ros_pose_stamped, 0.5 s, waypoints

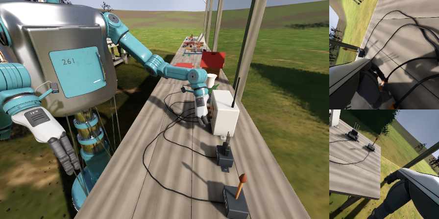R 429 -245 153, 0 0 -100, 100 0 0, 96, tips 15 -12 123, 21 106 124, 4 106 125. L 612 270 40, 23 34 -91, -42 88 22, 2, tips 18 -34 106, 19 -57 108, 7 -44 63. Base. Camera 816 -310 450, -53 69 -49, 80 60 -1
right_pose: {position: {x: 0.4290, y: -0.2451, z: 0.1531}, orientation: {x: 0.707, y: 0.707, z: 0.000, w: 0.000}}
right_gripper: {position: 0.0960}
right_thumb: {thumb_x: 0.0150, thumb_y: -0.0120, thumb_z: 0.1231}
right_index: {index_x: 0.0212, index_y: 0.1056, index_z: 0.1243}
right_middle: {middle_x: 0.0040, middle_y: 0.1063, middle_z: 0.1253}
left_pose: {position: {x: 0.6122, y: 0.2704, z: 0.0396}, orientation: {x: -0.197, y: 0.958, z: 0.147, w: 0.150}}
left_gripper: {position: 0.0019}
left_thumb: {thumb_x: 0.0183, thumb_y: -0.0339, thumb_z: 0.1060}
left_index: {index_x: 0.0191, index_y: -0.0574, index_z: 0.1081}
left_middle: {middle_x: 0.0067, middle_y: -0.0440, middle_z: 0.0632}
base: {forward: 0.0000, left: 0.0000, turn_left: 0.000}

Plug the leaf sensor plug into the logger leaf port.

right_pose: {position: {x: 0.4289, y: -0.2451, z: 0.1530}, orientation: {x: 0.707, y: 0.707, z: 0.000, w: 0.000}}
left_pose: {position: {x: 0.6165, y: 0.2735, z: 0.0385}, orientation: {x: -0.197, y: 0.957, z: 0.146, w: 0.152}}
left_gripper: {position: 0.0000}
left_thumb: {thumb_x: 0.0188, thumb_y: -0.0427, thumb_z: 0.1009}
left_index: {index_x: 0.0207, index_y: -0.0463, index_z: 0.1017}
left_middle: {middle_x: 0.0067, middle_y: -0.0440, middle_z: 0.0631}
base: {forward: 0.0001, left: 0.0000, turn_left: 0.000}
